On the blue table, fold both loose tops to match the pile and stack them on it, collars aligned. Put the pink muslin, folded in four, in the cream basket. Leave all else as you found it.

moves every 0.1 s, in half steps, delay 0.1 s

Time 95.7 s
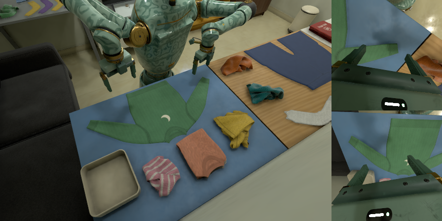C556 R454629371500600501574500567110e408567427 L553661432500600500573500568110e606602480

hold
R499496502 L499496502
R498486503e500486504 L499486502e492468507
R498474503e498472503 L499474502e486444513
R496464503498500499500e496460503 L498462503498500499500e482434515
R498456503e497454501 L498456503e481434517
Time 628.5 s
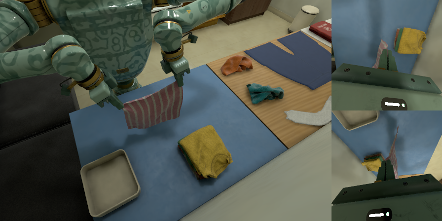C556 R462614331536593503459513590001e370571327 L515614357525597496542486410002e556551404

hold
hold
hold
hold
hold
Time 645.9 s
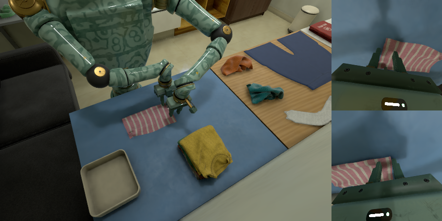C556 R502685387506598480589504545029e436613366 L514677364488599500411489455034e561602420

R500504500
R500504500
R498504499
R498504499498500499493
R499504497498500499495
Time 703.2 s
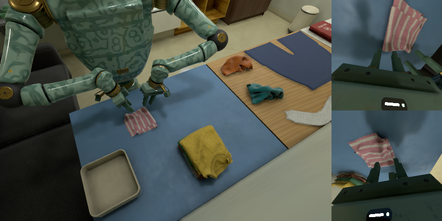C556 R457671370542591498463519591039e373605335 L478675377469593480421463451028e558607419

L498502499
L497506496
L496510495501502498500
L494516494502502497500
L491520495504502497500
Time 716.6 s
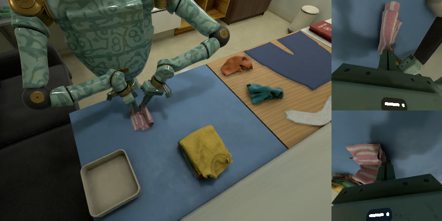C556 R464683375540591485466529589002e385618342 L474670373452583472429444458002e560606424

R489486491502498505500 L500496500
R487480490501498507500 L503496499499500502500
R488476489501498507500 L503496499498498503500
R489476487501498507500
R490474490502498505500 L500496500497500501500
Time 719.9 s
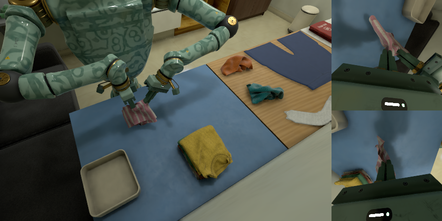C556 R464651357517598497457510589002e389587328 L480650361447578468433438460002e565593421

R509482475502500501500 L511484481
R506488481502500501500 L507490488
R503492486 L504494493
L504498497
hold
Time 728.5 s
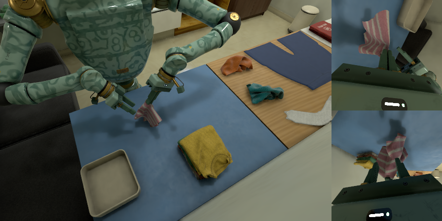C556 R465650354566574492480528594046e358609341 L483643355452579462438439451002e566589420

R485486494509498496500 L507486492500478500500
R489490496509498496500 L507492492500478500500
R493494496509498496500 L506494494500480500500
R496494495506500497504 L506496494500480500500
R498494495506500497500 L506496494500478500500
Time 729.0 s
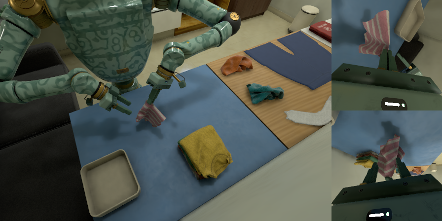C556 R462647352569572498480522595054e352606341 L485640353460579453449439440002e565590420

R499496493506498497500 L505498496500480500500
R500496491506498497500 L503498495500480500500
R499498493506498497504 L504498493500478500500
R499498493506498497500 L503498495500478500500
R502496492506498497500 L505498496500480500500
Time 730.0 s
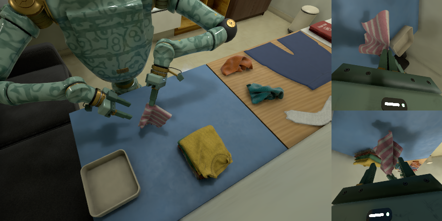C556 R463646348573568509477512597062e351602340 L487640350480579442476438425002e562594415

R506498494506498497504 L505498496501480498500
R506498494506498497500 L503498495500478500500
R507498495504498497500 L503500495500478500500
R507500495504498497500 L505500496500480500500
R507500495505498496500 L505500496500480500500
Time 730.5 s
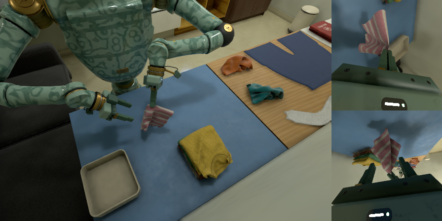C556 R465646346574565513476508597066e352602339 L489640348492579439490439422002e559596411

R507500495505498496500 L503500495500478500500
R507500495504498497504 L503500495501478498500
R506500494504498497500 L503500495501480498500
R507500492505498496500 L505500496500480500500
R508500493505498496500 L505498496500478500500
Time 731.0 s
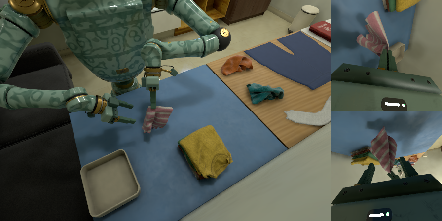C556 R467646344576562517474505596070e353602339 L490640347504579439505439421002e554598406

R508500493504498497500 L503498495500478500500
R510500494504498497500 L503500495500480500500
R510502494505498496504 L502500497500480500500
R509502496505498496500 L502500497500480500500
R507502495504498497500 L502498497500482500500
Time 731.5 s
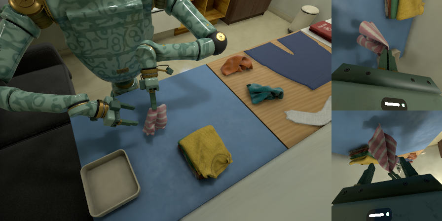C556 R470647342578559522472501596070e355603339 L490640346515579441520439424002e550600401

R506500494504498497500 L502498497498486499500
R505500496 L502498497500488500500
R503500499 L501500498501492498500
R502502501 L500500500500496500500
L500500500500498500500
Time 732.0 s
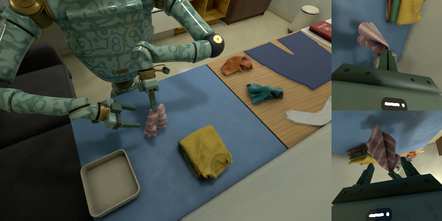C556 R471647341578558523471500596074e357604338 L491640345521579442527438426002e547600398

hold
R500498500
L499498502
hold
hold
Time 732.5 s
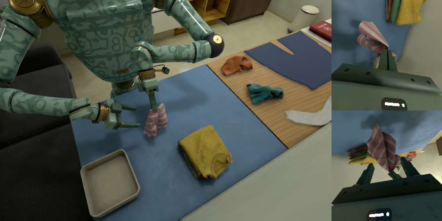C556 R471647341578558523472500596074e357604338 L491640345521579442527439426002e547600398

hold
hold
hold
hold
hold
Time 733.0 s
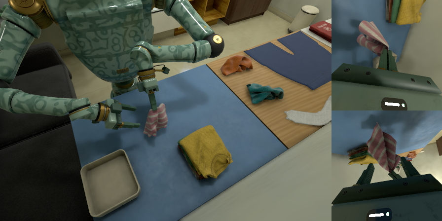C556 R471647341578558523472500596074e357604338 L491640345521579442527439426002e547600398

hold
hold
hold
hold
hold
hold
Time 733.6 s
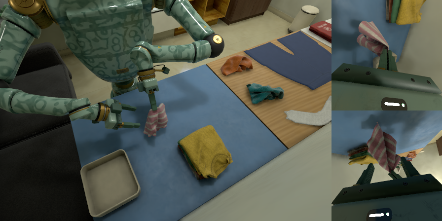C556 R471647341578558523472500596074e357604338 L491640345521579443527439426002e547600398

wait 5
R500500500501498498500 L500496500
R502500501502498497497 L502492501
R502498501502500492500 L502486501
R502496501503500490500 L503480504502500501500
R502496501505498487500 L503472504
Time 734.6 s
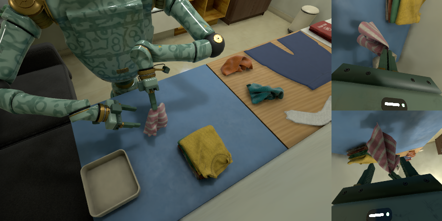C556 R471647341580554524471500596071e356606340 L491638345521579443527439426002e548598398

R503496502505498482494 L503468502502500501500
R504496500506498481500 L503462502502498501500
R504494500507498479496 L505460503504498500500
R503494502507498479500 L505456503
R503496502507498479496 L505456503502500501500
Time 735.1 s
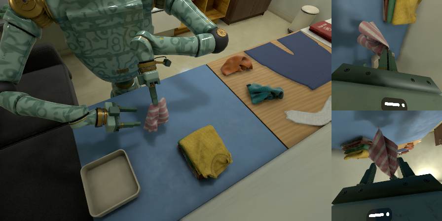C556 R472646341587539529469499595061e355614345 L492628345521581445528441424002e549590395

R505496503508496477500 L505456503502500501500
R506494501508496477496 L505458503503500502500
R504494500507498479500 L505458503504500500500
R502494501507498479496 L505458503504500500500
R503494502507498479500 L505456503
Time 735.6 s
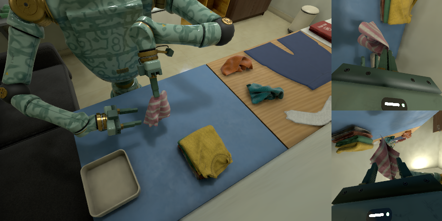C556 R473645341592519533466499594049e357624353 L493617346520582447529443423002e551580395

R504494500507498479496 L505458503503498502500
R504494500507498479500e523538533 L505458503
R502496501508498477497 L505458503503500502500
R502496501507498479500e530538537 L504460505
R502494501505498482500e533532535 L503462504503500499500
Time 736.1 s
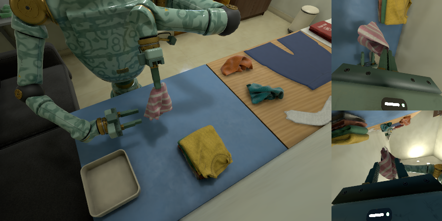C556 R474644341593498536464499593042e364634361 L495606347519584449530446422002e552570395

R502496501506498485500 L503470502
R502496501504498489500e522516519 L502476501502500501500
R500498500502500492500 L502484501
R502498501500500496497e512510511 L502490501
R501500503501500498500
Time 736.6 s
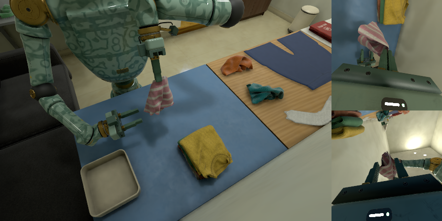C556 R474643341592486537463500593042e369638366 L495599347518585450530447421002e552565396

R499500502
hold
hold
hold
hold
hold
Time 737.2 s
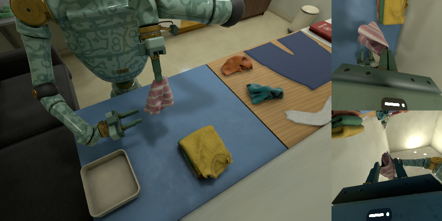C556 R474643342592486537463500593039e369638367 L495599347519585450530447421002e552565396

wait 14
R502498501501500498500
R505498503502500497496e515508510
R508496507502500492500e522514519
R510494510503500490494e525514521
R511492513504500489500e527514522
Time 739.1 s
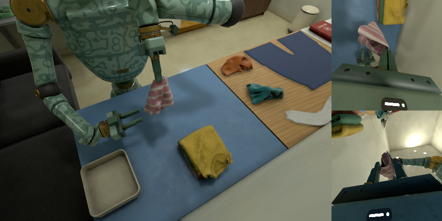C556 R476642342591482536463500593030e373641370 L495599347519585450530447421002e552565396

R512492511505500487497e529514523
R512494511505500487500e530514521
R510494510504500489500e526510519
R508494507503500490500e521508516
R504496505e517506511
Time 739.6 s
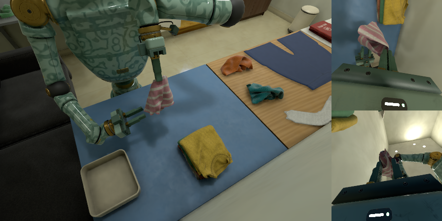C556 R479641345589470536463500593027e380644375 L495599347519585450530447421002e552565396

R503498504501500498500
hold
hold
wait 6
R500502500
R502504501500500500497e510502506
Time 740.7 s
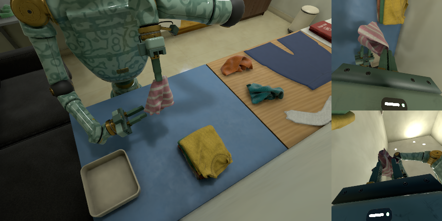C556 R479640345588469535463500593027e381644376 L495599347518585450530447421002e552565396

R505504503e514502508
R510506506500500500496
R513504505
R515502506
R513500505
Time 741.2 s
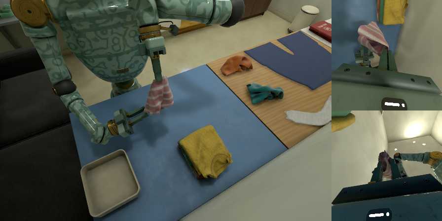C556 R481642346588469535463500593022e384644377 L495599347519585450530447421002e552565396

R513498505
R509496505
R505496503500500500497
hold
hold
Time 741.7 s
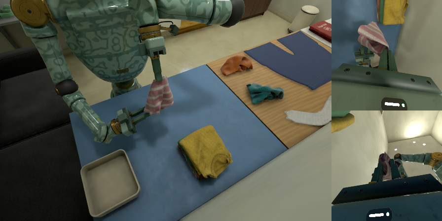C556 R484641347588469535463500593019e385644378 L495599347518585450530447421002e552565396

hold
hold
hold
R499500502500500500495
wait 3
R500498500500500500495
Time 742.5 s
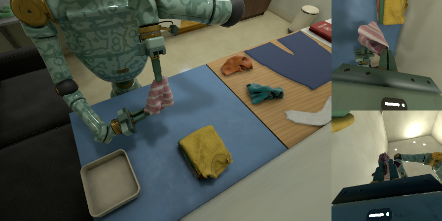C556 R484641347588469535463500593014e385644378 L495599347519585450530447421002e552565396

hold
R500498500500500500495
hold
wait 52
R496498500499500502500
R490494497496500507500 L501502503502498501500
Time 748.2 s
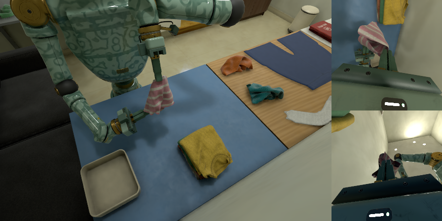C556 R484641347588469535463500593002e385644378 L495599347518585450530447421002e552565396

R480490491495500513500 L503504504504498500500
R469486485492498518500 L505506503504498500500
R463482484492498523500 L505508503503498502500
R461478483490498526500 L505510503505498503500
R466476483487498527500 L504510505506498501500
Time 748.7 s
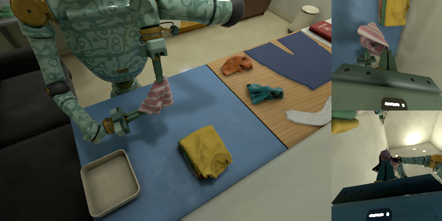C556 R477638344592486538462499593002e373641372 L497601347518586453532450420002e553566396

R472474484487498527500 L504510505506498501500
R477474487489498528500 L505510503507500504500
R483472490489498528500 L507512504505500507500
R485470490487498527500 L507512504504498509500
R487470490487500527500 L505512503504498509500e509526509
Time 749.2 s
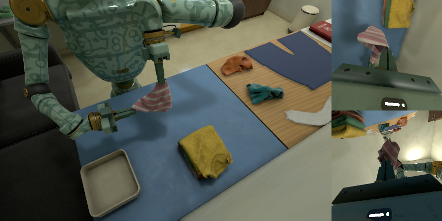C556 R471631340591514539461500592002e362632360 L498604348515590458535456417002e555569398

R487468490487500527500 L505512503505500507500
R487466490487498527500 L505514503505500507500
R488464493487496527500 L505512503504498509500
R490466494489498528500 L505512503504498509500
R490464494489498528500 L503512502504500509500
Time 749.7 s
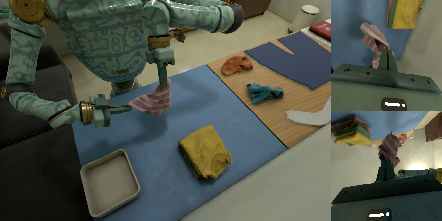C556 R467623337584541537459500591002e359618347 L500608349509592462539462416002e557575401

R491464495489498528500 L503512502504500509500
R491464495487498527500 L503512504504498509500
R492464498487498527500 L501512503504498509500
R492464498487498527500 L496510503506500510500
R495466497485500526500 L496510503504500514500
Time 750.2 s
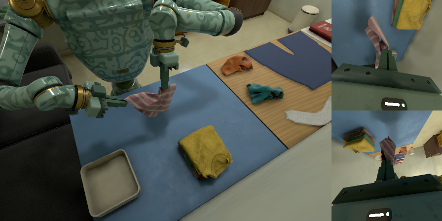C556 R465614336569564532458500591002e362602336 L500611349501594466542469415002e559579404

R497466498484500525500 L496510500501500514500
R498464499484500525500 L496510500500500516500
R498464499484500528500 L492508498502500517500
R500464500484500528500 L490508497502502517500
R500464500484500525500 L490508497502502517500
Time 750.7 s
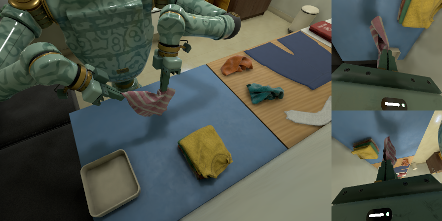C556 R464605335551583521458503591002e370584328 L499614349488594468546477414002e560586407

R503464499484500525500 L490508497502500517500
R503464499484500525500 L489506496502500517500
R504464500484500525500 L488506493502500517500
R506464501484500525500 L488506493502502517500
R506462501484500525500 L487506495501502514500
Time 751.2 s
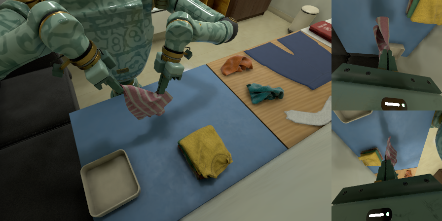C556 R465595335530595507457507590002e381565327 L496616347473592470548486413002e560591410

R505466503486500524500 L487506495501500514500
R505470503489500519500 L487504495502500513500
R505480503490500513500 L491502495501500510500
R503488502493500508500 L495502497
hold
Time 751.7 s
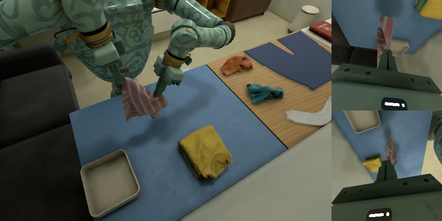C556 R467588335513599497456509589002e390552329 L493618346463588472549492413002e559595411

R499496502
R499498502500500500500
hold
L499498502
hold
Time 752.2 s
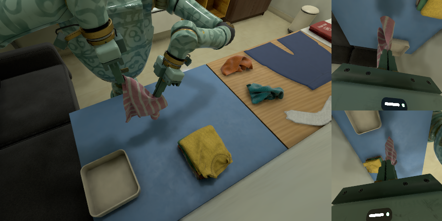C556 R467588335512599496456508589002e390551329 L493618346463588471549492413002e559595411

hold
L500500500500500500513
hold
L499500502500500500510
hold
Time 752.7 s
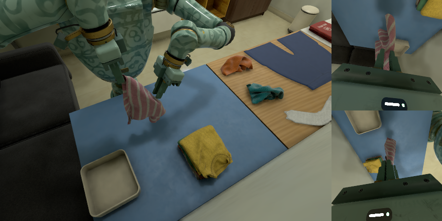C556 R467588335512599496456509589002e390551329 L493618346463588471549492413025e559595411

hold
hold
L500498500
hold
hold
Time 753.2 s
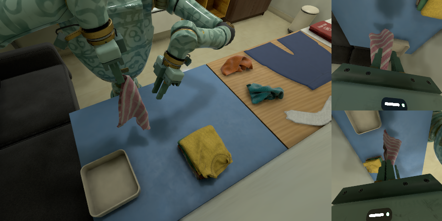C556 R467588335512599496456509589002e390551329 L493618346463588471549492413025e559595410

hold
hold
hold
L504500505498500503500e501512510
L513502510499502506503
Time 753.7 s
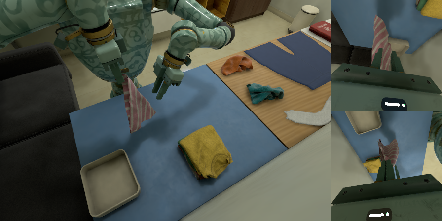C556 R467588335512599496456509589002e390551329 L493618346463588471549492413025e559596411

L525506516496502511500
L533510518495502518503
L538516523495502522500
L535520524494504524500
L526524519491502525500
